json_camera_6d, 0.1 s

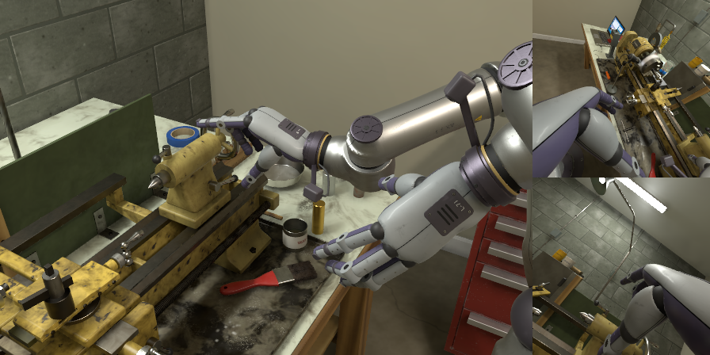R -66 -44 884, -72 31 62, -53 -82 -21, 74, tips 16 -12 136, 29 119 136, 5 37 99, -11 31 88. L 113 52 614, -38 13 92, 62 -70 36, 106, tips 17 12 136, 28 -115 137, 5 -116 138, -18 -116 134. Camera 1623, -1 -84 -53
{"right": {"position": [-0.066, -0.044, 0.884], "rotation": [-0.447, 0.484, -0.752, -0.531, -0.820, -0.212], "gripper": 0.074, "thumb": [0.016, -0.012, 0.136], "index": [0.029, 0.119, 0.136], "middle": [0.005, 0.037, 0.099], "ring": [-0.011, 0.031, 0.088]}, "left": {"position": [0.113, 0.052, 0.614], "rotation": [-0.684, -0.706, -0.183, 0.622, -0.696, 0.359], "gripper": 0.106, "thumb": [0.017, 0.012, 0.136], "index": [0.028, -0.115, 0.137], "middle": [0.005, -0.116, 0.138], "ring": [-0.018, -0.116, 0.134]}}

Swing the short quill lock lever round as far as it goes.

{"right": {"position": [-0.045, -0.050, 0.872], "rotation": [-0.445, 0.484, -0.753, -0.536, -0.818, -0.209], "gripper": 0.071, "thumb": [0.016, -0.012, 0.136], "index": [0.028, 0.114, 0.137], "middle": [0.005, 0.037, 0.099], "ring": [-0.011, 0.031, 0.088]}, "left": {"position": [0.113, 0.052, 0.614], "rotation": [-0.684, -0.705, -0.185, 0.620, -0.696, 0.361], "gripper": 0.106, "thumb": [0.017, 0.012, 0.136], "index": [0.028, -0.115, 0.137], "middle": [0.006, -0.116, 0.138], "ring": [-0.018, -0.116, 0.134]}}
